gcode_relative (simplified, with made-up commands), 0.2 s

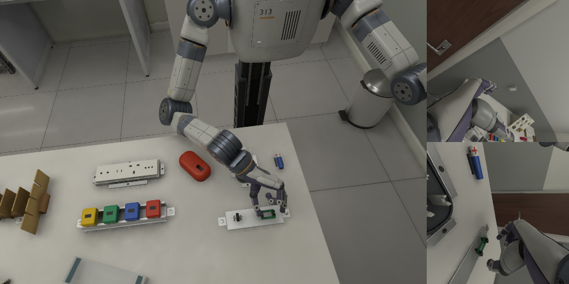R 624 -109 51, 74 2 -68, -1 100 2, 32, tips 15 15 125, 15 79 125, 6 44 74, -10 40 66, -21 39 60. L 606 149 481, 15 -99 2, -91 -13 39, 96, tips 15 12 123, 21 -106 124, 4 -106 125, -13 -107 122, -28 -104 102. Camera 848 -258 768, -55 2 -84, 11 99 -5

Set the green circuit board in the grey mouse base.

T1 G91 G1 X-1.9 Y-1.8 Z-10.7 A-0.9 B1.1 C-0.8 S31.6
